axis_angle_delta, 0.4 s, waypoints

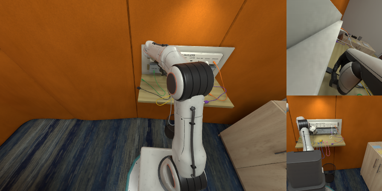R 695 3 929, 22 -7 -97, -11 -99 5, 0, tips 24 55 154, 27 76 157, 9 62 98, -14 58 87, -31 57 79. Base. Camera 21 162 1418, 67 4 -74, 7 -100 0

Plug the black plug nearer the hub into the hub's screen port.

position: 0.5 0.0 0.4; rotation: 0.05 -1.00 -0.01 3.2; gripper: 0.0; thumb: 0.0 0.4 -0.2; index: 0.1 -0.4 -0.2; middle: 0.0 0.0 0.0; ring: 0.1 0.1 0.1; little: 0.1 0.0 0.0
